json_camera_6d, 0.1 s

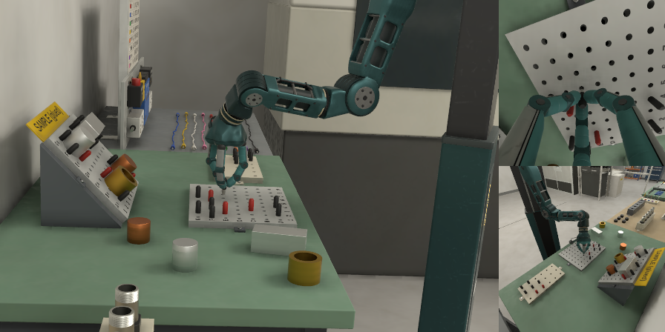R -60 37 1661, -6 97 25, 73 21 -65, 6, tips 0 -11 151, 10 6 151, -9 5 152. Base. Camera 499, 6 -97 -24
{"arm": {"position": [-0.060, 0.037, 1.661], "rotation": [0.677, -0.144, 0.722, 0.734, 0.209, -0.647], "gripper": 0.006, "thumb": [0.000, -0.011, 0.151], "index": [0.010, 0.006, 0.151], "middle": [-0.009, 0.005, 0.152]}, "base": [0.000, 0.000, 0.000]}

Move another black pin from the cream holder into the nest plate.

{"arm": {"position": [-0.060, 0.038, 1.661], "rotation": [0.677, -0.139, 0.723, 0.734, 0.209, -0.647], "gripper": 0.000, "thumb": [0.000, 0.003, 0.144], "index": [-0.007, -0.004, 0.140], "middle": [0.009, -0.006, 0.140]}, "base": [0.000, 0.000, 0.000]}
